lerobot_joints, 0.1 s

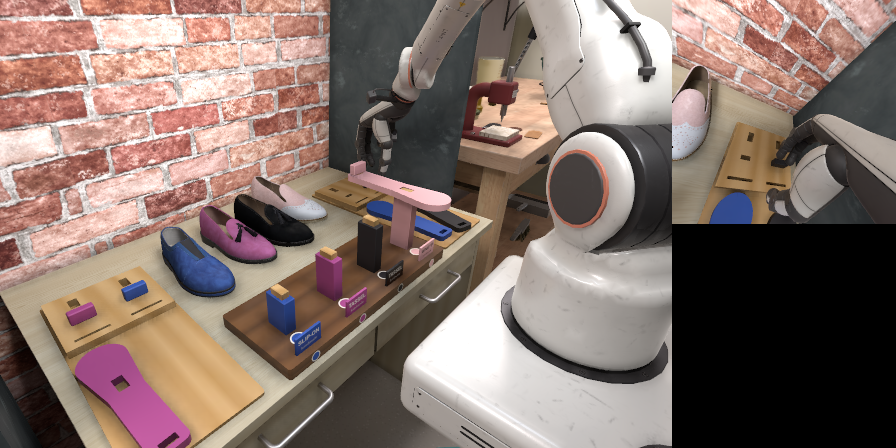R joints 37 39 89 22 25 -48, 662 -389 113, -4 1 -100, 94 -34 -4, 53, tips 21 29 176, 34 103 178, 9 103 178, -14 57 94, -30 55 84. Torso joints 508. Base. Camera 28 453 495, 60 -64 -48, -73 -68 0
{"j1.pos": 37.5, "j2.pos": 38.9, "j3.pos": 88.6, "j4.pos": 22.3, "j5.pos": 24.7, "j6.pos": -47.8, "grip.pos": 39, "thumb_x.pos": 21.4, "thumb_y.pos": 29.5, "thumb_z.pos": 176.5, "index_x.pos": 33.9, "index_y.pos": 103.3, "index_z.pos": 178.1, "middle_x.pos": 8.8, "middle_y.pos": 103.5, "middle_z.pos": 177.7, "ring_x.pos": -13.9, "ring_y.pos": 57.1, "ring_z.pos": 93.8, "little_x.pos": -30.0, "little_y.pos": 55.2, "little_z.pos": 84.5, "t1.pos": 508.1, "forward.pos": 0.0, "left.pos": 0.0, "turn_left.pos": 0.0}

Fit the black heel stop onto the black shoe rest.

{"j1.pos": 39.6, "j2.pos": 47.0, "j3.pos": 78.3, "j4.pos": 32.3, "j5.pos": 32.2, "j6.pos": -70.1, "grip.pos": 38, "thumb_x.pos": 21.6, "thumb_y.pos": 29.7, "thumb_z.pos": 176.5, "index_x.pos": 33.8, "index_y.pos": 103.3, "index_z.pos": 178.1, "middle_x.pos": 8.9, "middle_y.pos": 104.0, "middle_z.pos": 177.8, "ring_x.pos": -13.9, "ring_y.pos": 57.1, "ring_z.pos": 93.7, "little_x.pos": -29.5, "little_y.pos": 55.3, "little_z.pos": 84.7, "t1.pos": 508.0, "forward.pos": -0.1, "left.pos": 0.0, "turn_left.pos": 0.0}
